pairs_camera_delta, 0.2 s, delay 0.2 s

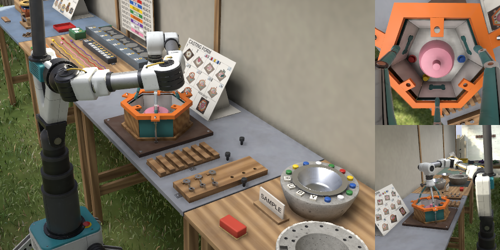R -136 -96 2335, 1 88 47, 88 22 -43, 175, tips 0 -112 193, 95 54 195, -95 54 194. Base. Camera 1138, -1 -88 -47

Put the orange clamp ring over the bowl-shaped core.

position x=+0 y=+6 z=+3 thumb thumb_x=+0 thumb_y=-18 thumb_z=-10 index index_x=+16 index_y=+12 index_z=-11 middle middle_x=-16 middle_y=+13 middle_z=-12 | base forward=+0 left=+0 turn_left=+0.0
